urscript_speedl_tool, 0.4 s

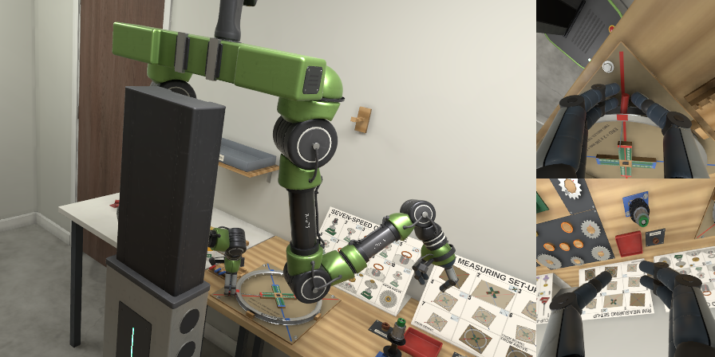R 573 590 1077, 25 93 28, -74 0 67, 38, tips 0 -28 145, 12 27 147, -12 27 147. L -2 897 1366, 4 100 -7, -4 7 100, 16, tips 0 16 145, 12 -16 146, -12 -17 147. Base. Camera 914, 5 31 95, 99 -16 0

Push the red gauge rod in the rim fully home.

speedl(in_tool([0.000, 0.000, 0.000, 0.00, 0.00, 0.00]), a=5) # right
rq_move(177) # right
set_thumb([0.000, 0.000, 0.000]) # right
set_index([0.000, 0.000, 0.000]) # right
set_middle([0.000, 0.000, 0.000]) # right
speedl(in_tool([0.026, -0.001, -0.004, 0.19, 0.00, 0.00]), a=5) # left
rq_move(221) # left
set_thumb([0.000, 0.000, 0.000]) # left
set_index([0.000, 0.000, 0.000]) # left
set_middle([0.000, 0.000, 0.000]) # left
set_base([0.000, 0.000, 0.000])
